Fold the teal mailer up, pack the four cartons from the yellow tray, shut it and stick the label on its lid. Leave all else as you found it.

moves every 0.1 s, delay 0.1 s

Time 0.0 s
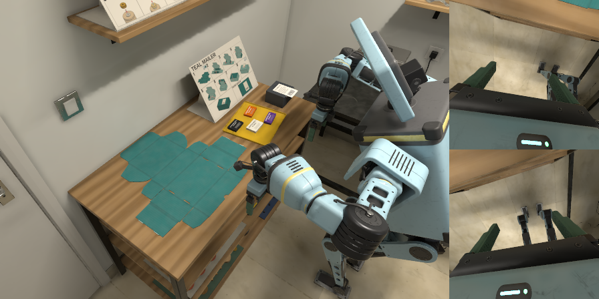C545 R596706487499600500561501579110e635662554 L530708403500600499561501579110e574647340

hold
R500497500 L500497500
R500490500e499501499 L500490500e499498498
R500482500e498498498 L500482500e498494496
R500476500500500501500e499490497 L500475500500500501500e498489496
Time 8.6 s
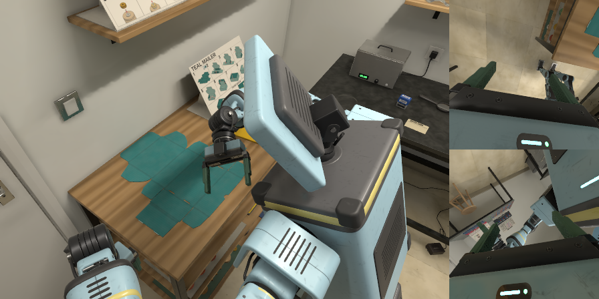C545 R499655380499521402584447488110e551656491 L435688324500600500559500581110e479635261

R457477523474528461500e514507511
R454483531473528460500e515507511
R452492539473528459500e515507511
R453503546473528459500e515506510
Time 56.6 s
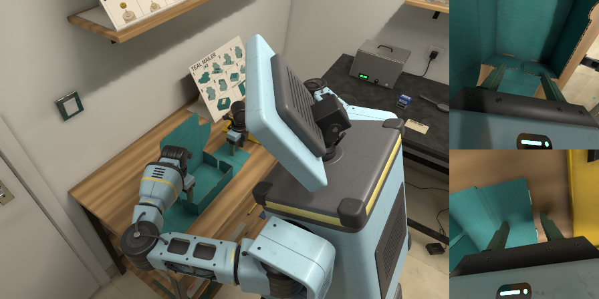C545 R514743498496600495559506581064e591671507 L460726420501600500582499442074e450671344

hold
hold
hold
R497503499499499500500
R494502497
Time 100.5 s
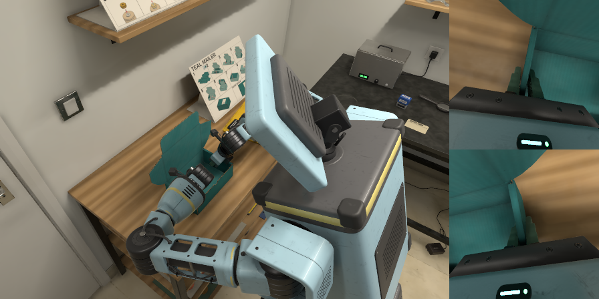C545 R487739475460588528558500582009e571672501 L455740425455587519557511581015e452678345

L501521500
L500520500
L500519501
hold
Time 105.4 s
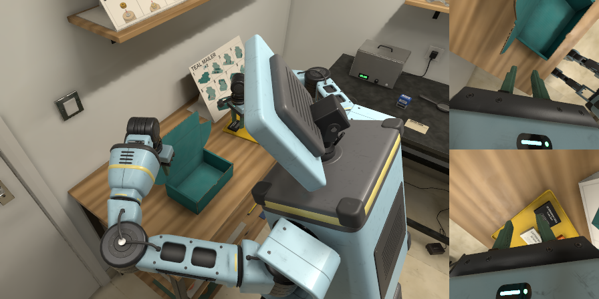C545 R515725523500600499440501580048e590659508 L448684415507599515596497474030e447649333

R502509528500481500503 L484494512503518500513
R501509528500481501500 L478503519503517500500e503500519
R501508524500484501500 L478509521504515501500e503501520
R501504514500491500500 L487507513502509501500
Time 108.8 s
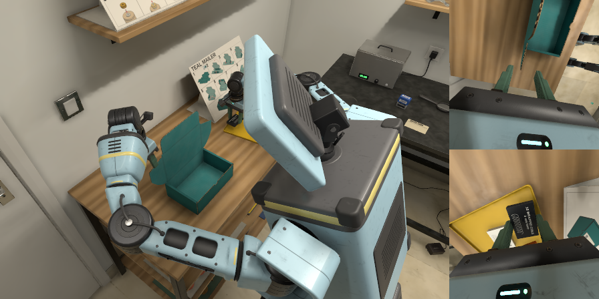C545 R513730536500600501425499567049e585662507 L437683424512598517582500442044e449649342

R500489470499519500500
R501491470499519499500
R501491469500519500500
R501491469500519500500
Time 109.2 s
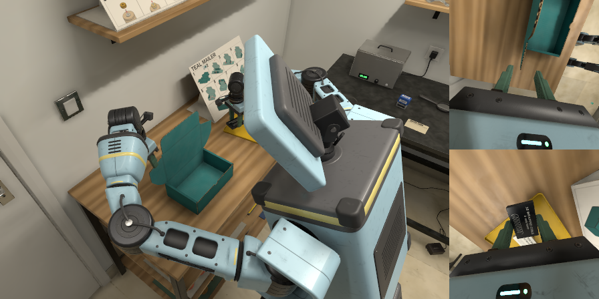C545 R513724523500600500447500585049e589659508 L437683424512598517582500442044e449649342

R501491469500518500500
R500491469500519500500
R500492469499519500500
R499492468499519500500e496494499
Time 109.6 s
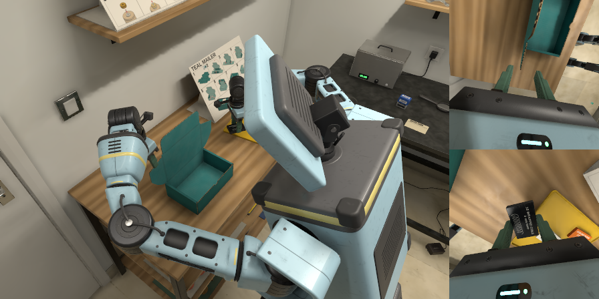C545 R513720509499600501473499596049e590657508 L437683424512598517582500442044e449649342

R497492467500519499500e495493499
R493492464500518500500e489495498
R488494461500518500500e482497496
R479494458500517500500e473497493
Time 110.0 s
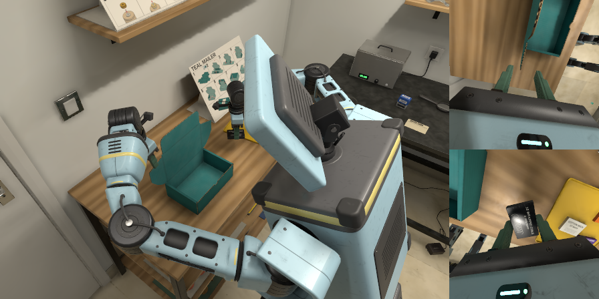C545 R511717494500600501501499600049e585655507 L437683424512598517582500442044e449649342

R473498455500516500500e463499489
R469500455500514500500e460500486
R468500457500513500500e458499482
R468500457500513500500e458500479
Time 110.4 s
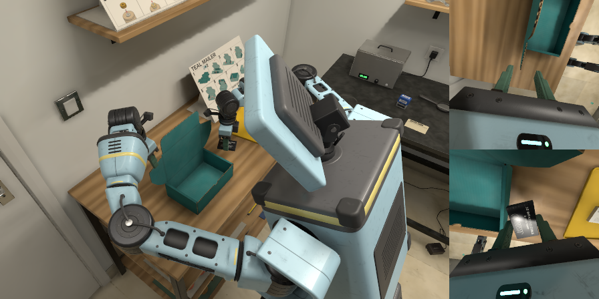C545 R501716477500600501521499598049e573654503 L437683424512598517582500442044e449649342

R468500457500513500500e460501477
R467501456500513500500e459502473
R467500456500513501500e462501471
R468500456500512501500e465501469
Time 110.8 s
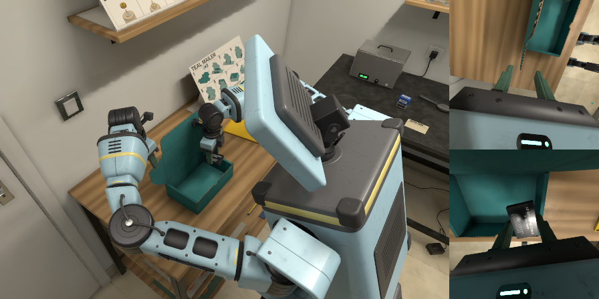C545 R484716456501600500543499590049e550655490 L437683424512598517582500442044e449649342

R469503458500512501500e467503467
R475517467500509501500e473510471
R483533477500506501500e482518478
R492546489500503500500e490525486
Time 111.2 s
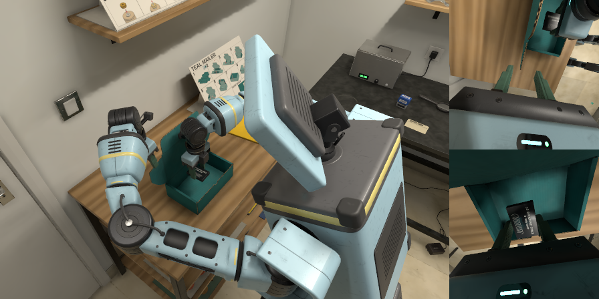C545 R472721439500600500556500583049e538659477 L437683423512598517582500442044e449649342

R498549497e496527492
R501541501e500522496
R500527501500500501500
R500513500
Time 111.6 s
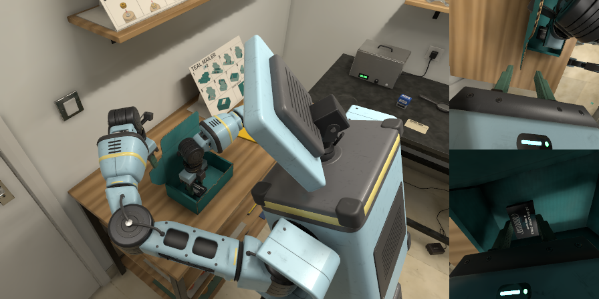C545 R471739438500600500558500582049e537668474 L437683424512598517582500442044e449648342

R501505500
hold
hold
R500500500
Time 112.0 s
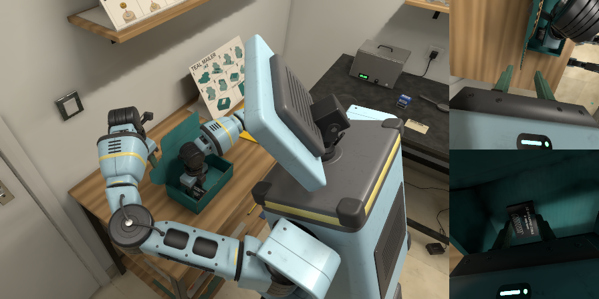C545 R471742438500600500558500581049e537669474 L437683424512598517582500442044e449649342

hold
R500500500500500500515
hold
hold
hold
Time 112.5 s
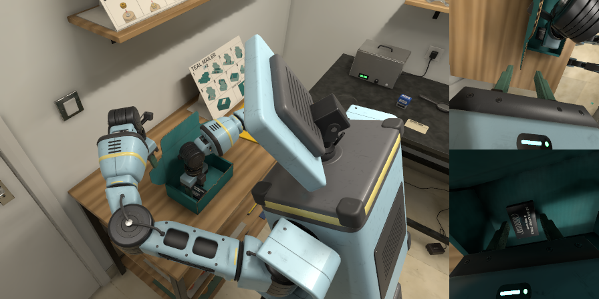C545 R471742438500600500558500581064e537669474 L437683424512598517582500442044e449649342

R500488500
R500466500
R500450501
R501446502e503470507
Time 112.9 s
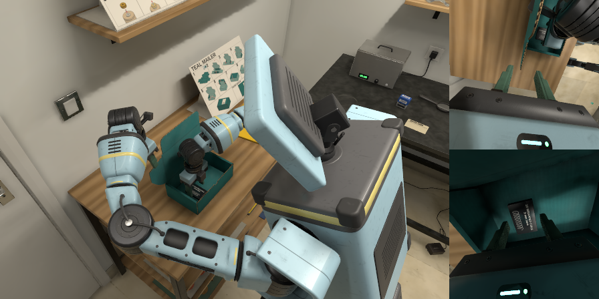C545 R471732438500600500558500582064e538663476 L437683424512598517582500442044e449649342

R509457512500497499500e510474514
R520474527500492499500e521484525
R529490539499489499500e532493534
R532497543499488500500e535497534
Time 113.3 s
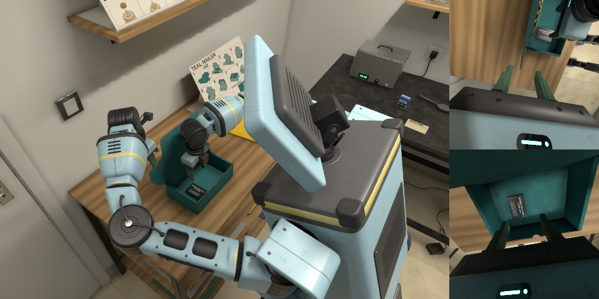C545 R477716446500600500551500586064e546655486 L437683423512598517582500442044e449649342

R532500544500487500500e538499532
R532500543500487500500e538499528
R532500543500488499500e539499525
R532500543500488499500e539500522
